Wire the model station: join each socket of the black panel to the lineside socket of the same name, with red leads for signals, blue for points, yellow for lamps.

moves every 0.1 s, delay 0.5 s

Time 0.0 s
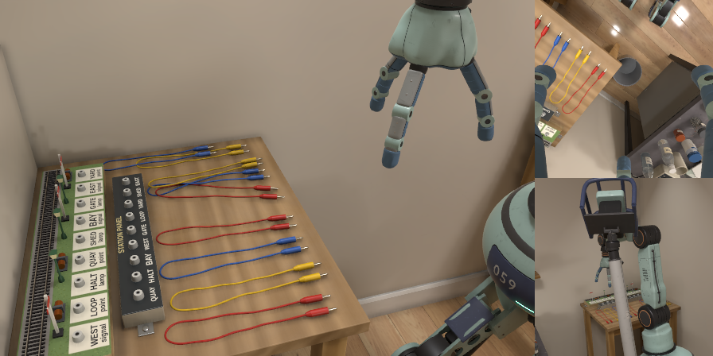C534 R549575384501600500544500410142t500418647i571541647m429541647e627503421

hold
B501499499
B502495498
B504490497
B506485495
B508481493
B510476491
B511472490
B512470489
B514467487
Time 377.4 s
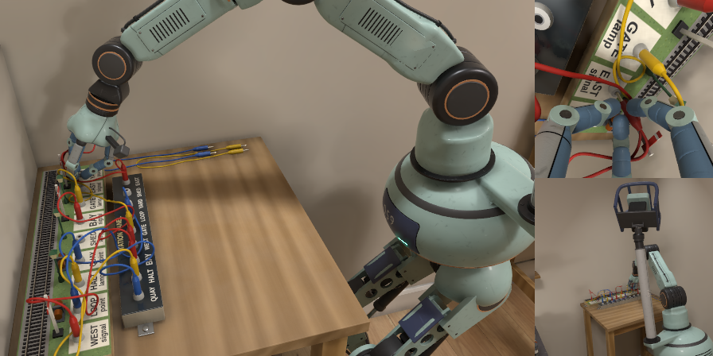C534 R409638456456590493415456471011t500486646i511507646m487504646e514543463

R500500500497501498500m498501500
R499500501493502497500
R498500501490502495500m498501500
R497500501491502495500m499501500
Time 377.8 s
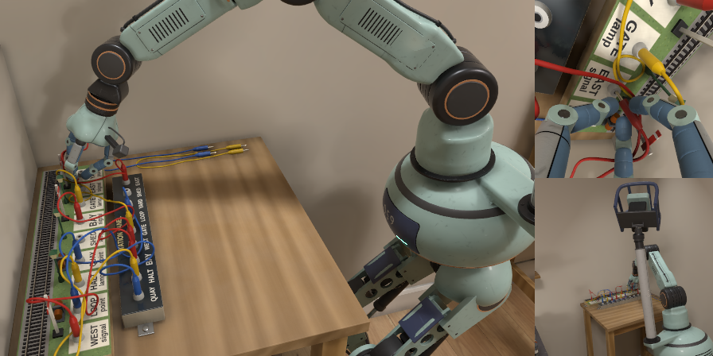C534 R409638456456590493415456471014t500485646i513507647m487507647e513543463

R496501501493501496500
R497500500m501500500
R498500500
R498500499
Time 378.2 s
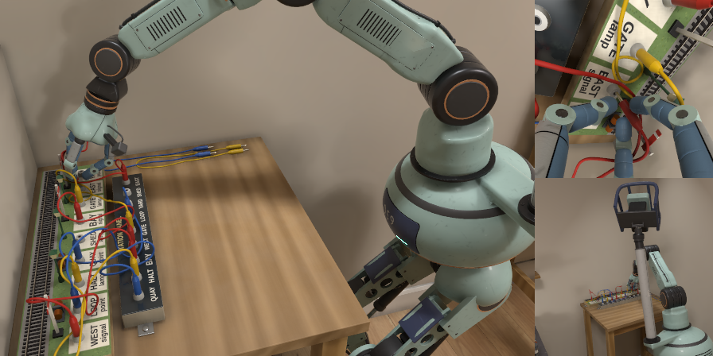C534 R409638456458590491414457473016t500484646i514508647m486508647e513544464

hold
R500500500
hold
hold
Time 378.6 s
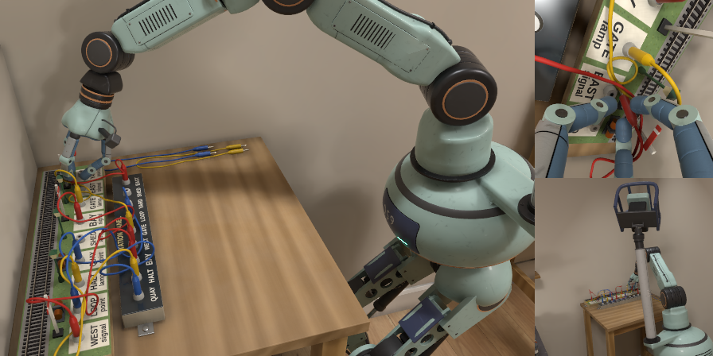C534 R407638456464591481410460480018t500483646i514508647m485509646e510548467

Rt500501500i499500500m501500500
Rt500504500i496498500m504498500
hold
Rt500504500i496498500m504498500
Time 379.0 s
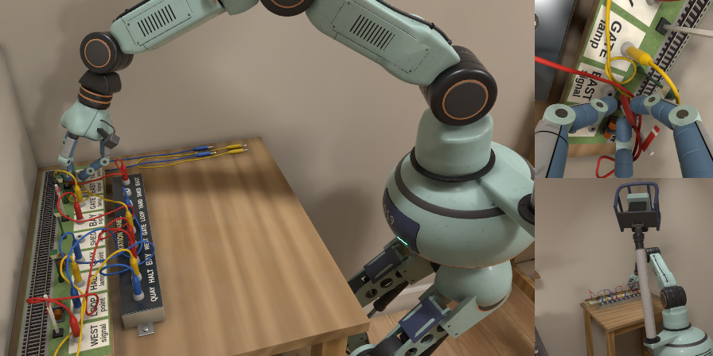C534 R407638456464591480410460480017t500483646i514508647m486508646e510548467

Rt500504501i500501500m500500499
Rt500503499i494498497m506497497
Rt500506497i489495495m510495495
Rt500507496i486493493m514493494
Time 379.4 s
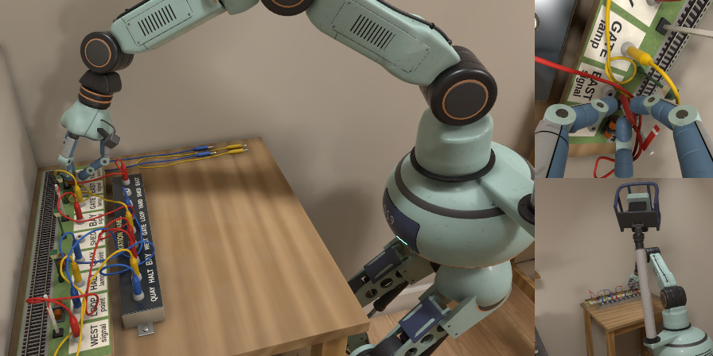C534 R407638456464591480410460480015t500484646i513508647m486508647e510548467

Rt500506497m513494494
hold
hold
hold
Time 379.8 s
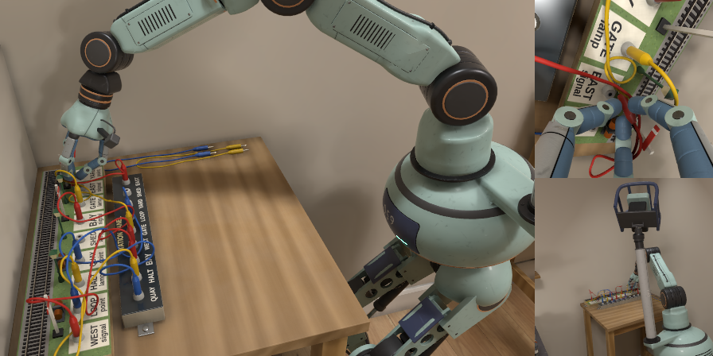C534 R407638456464591480410460480010t500489647i512506647m487507647e510548467

hold
hold
hold
hold
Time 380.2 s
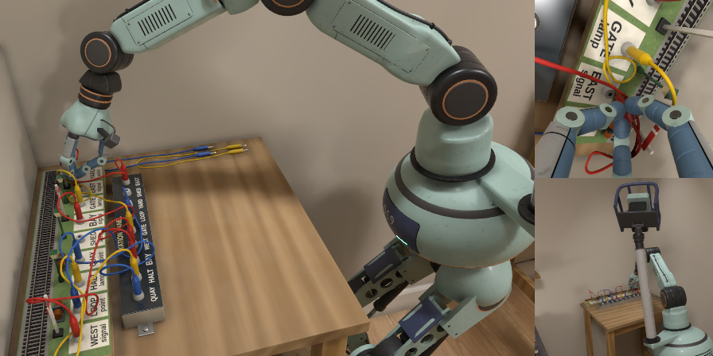C534 R407638456464591480410460480004t500493644i511503646m489503646e510548467

R501496501
R502490502
R503484502501500500500
R503479503502500499500
R504474503503499499500
R506473504504498499500
R512476506505498498500
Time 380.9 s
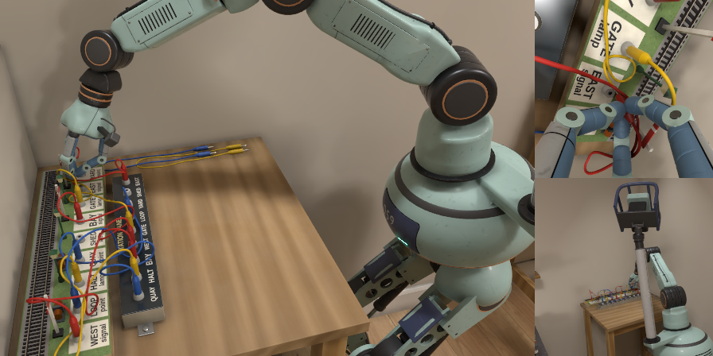C534 R407637456464591480410460480004t500493644i511503646m489503646e510548467

R517481509505499498500
R521487511504499498500
R524491513503499499500
R526495513502499499500
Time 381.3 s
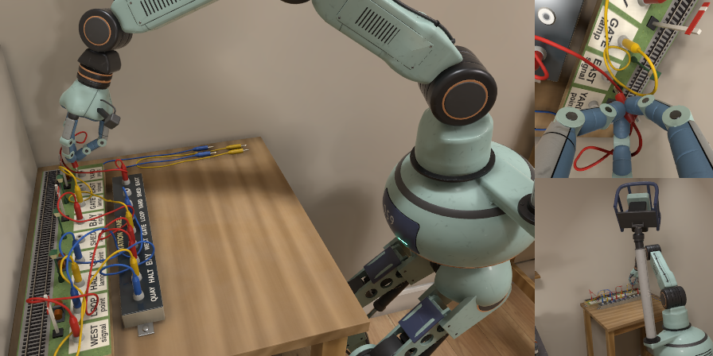C534 R409627457465592483410462478004t500493644i511503646m489503646e513543467

R527497512
R526499513
R526500513
R526500513
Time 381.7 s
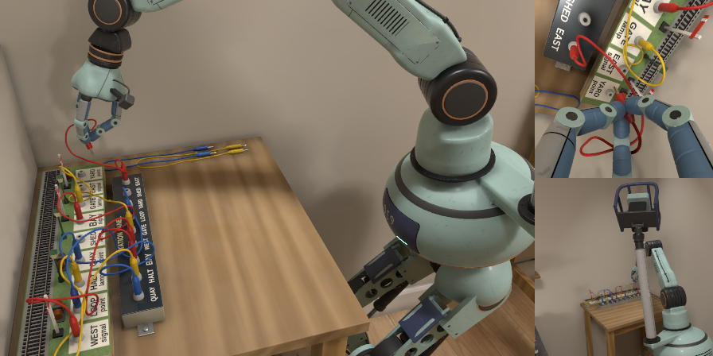C534 R417620462467594489410465474004t500493644i511503646m489503646e519536467

R526499513
R527500513
R525501511501500499500
R521505505502500493500
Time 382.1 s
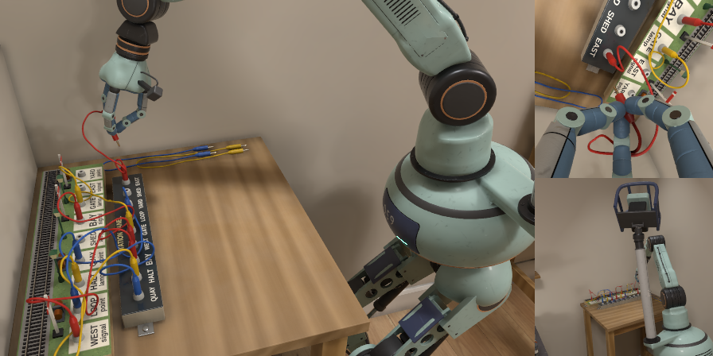C534 R429619468467594489410466473004t500493644i511503646m489503646e528527468

R516510499504500486500
R513513496505500483500
R514513496505500482500
R514513496505500483500
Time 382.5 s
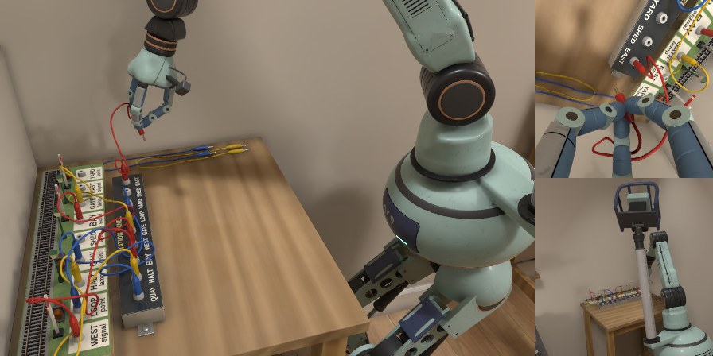C534 R440619474468594489410466473004t500493644i511503646m489503646e536520469

R514513496505500483500
R514513496505500483500
R514513496505500483500
R514514497505500484500
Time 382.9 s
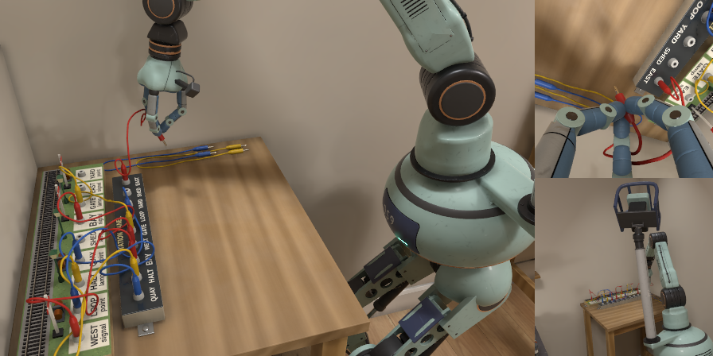C534 R448623474487599495405486471004t500493644i511503646m489503646e535521469

R513514497505500484500
R513515497505500483500
R513516497505500483500
R512517498505500483500
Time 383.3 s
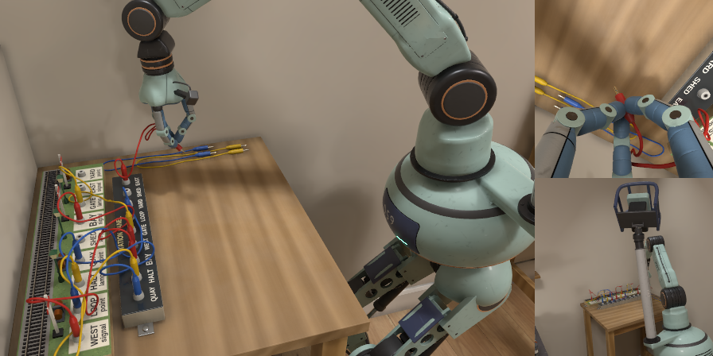C534 R455628472509600502405509471003t500493644i511503646m489503646e527528467

R511518499504500484500
R510520501504500486500
R509521501503500489500
R508520501502500494500
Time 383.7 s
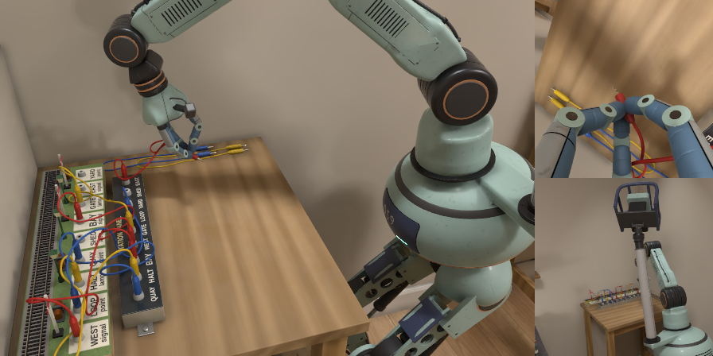C534 R461634471533594510410535473003t500493644i511503646m489503646e518537465

R505518502501500498500
R504515501
R501512500
hold
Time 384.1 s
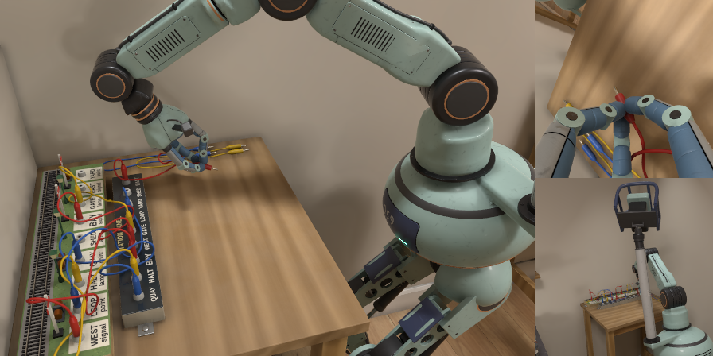C534 R468642471556581517423559476003t500493644i511503646m489503646e509549464

hold
R500500501
hold
hold
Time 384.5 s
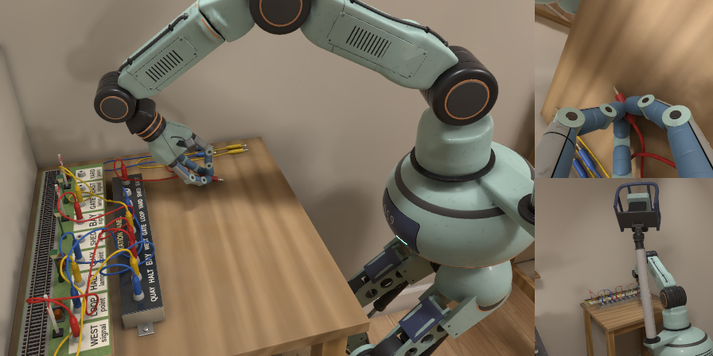C534 R470649472559578518425562477003t500493644i511503646m489503646e506555463

hold
Rt500497500i503501500m498501500
hold
Rt500496500i502502500m498502500
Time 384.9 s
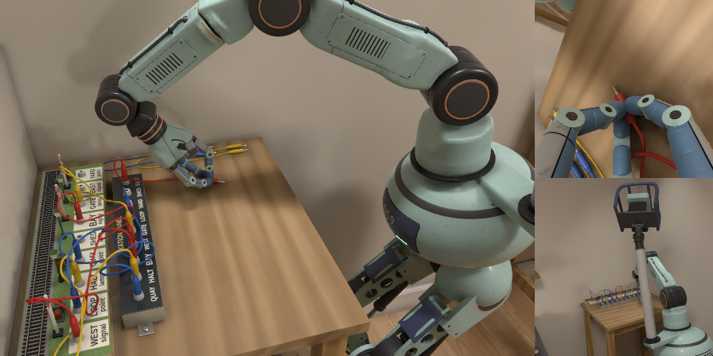C534 R470651472559578518425562477003t500493644i511503646m489503646e506556463

Rt500496500i502503500m498502500
Rt500496500m498502500
Rt500496500i502503500m498503500
Rt500496500i502503500
Rt500496500m498503500
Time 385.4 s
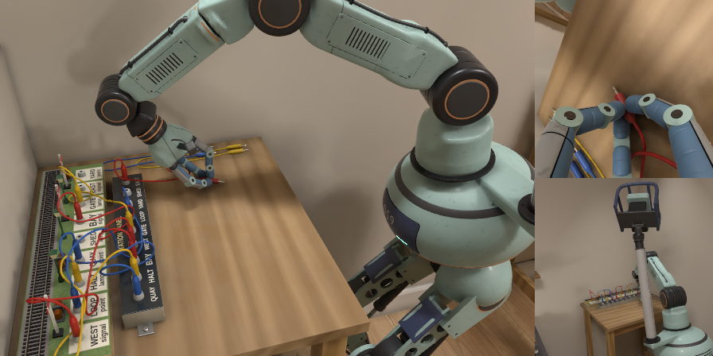C534 R470651472559578518425562477007t500492644i513504646m488504646e506556463

Rt500495501i502503500m498502500
Rt500494501i503502500m497502500
Rt500494501i503502500m497502500
Rt500494501m497503501
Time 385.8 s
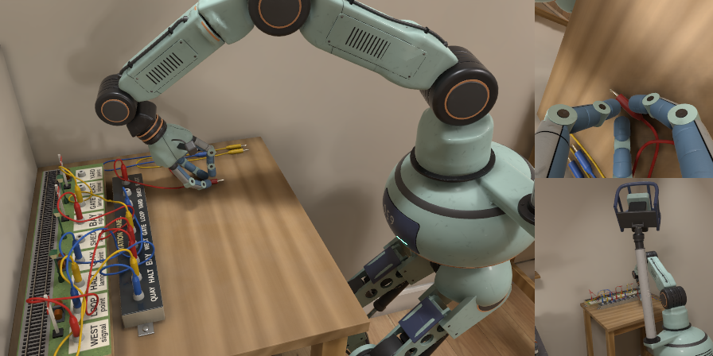C534 R470651472559579518425562477014t500487644i515506646m486506646e506556463

R500499500t500486501i502501500
R500494500t500486501i501501500
R500489500500500501500t500486501
R500489500498502507500t500491500
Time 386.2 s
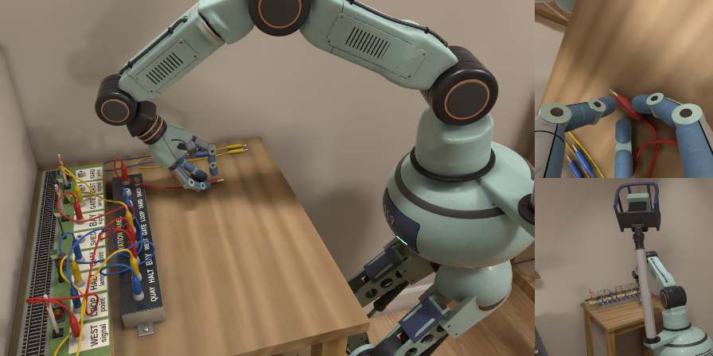C534 R470651472559579518425562477022t500481645i517509646m484509646e506556463

R501490500496503513500
R502491500496503515500t500497500m499500500
R501492501496503515500
R501493501496503516500
